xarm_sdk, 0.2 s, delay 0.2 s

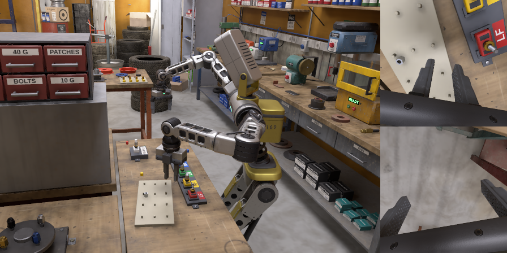R 478 -355 131, 0 0 -100, 75 66 0, 110. L 372 373 103, -1 0 -100, -92 38 1, 29. Base. Camera 307 1503 757, 0 -93 -36, -100 -1 4
right.set_servo_cartesian([478.0, -355.1, 130.9, 179.9, 0.0, 131.5])
right.set_gripper_position(850)
left.set_servo_cartesian([372.2, 372.9, 103.1, 179.6, -0.1, -112.4])
left.set_gripper_position(223)
base.move(0.0, 0.0, 0.0)

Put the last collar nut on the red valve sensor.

right.set_servo_cartesian([478.2, -355.2, 131.6, 179.8, 0.0, 131.5])
left.set_servo_cartesian([457.5, 377.6, 71.8, 180.0, 0.1, -96.9])
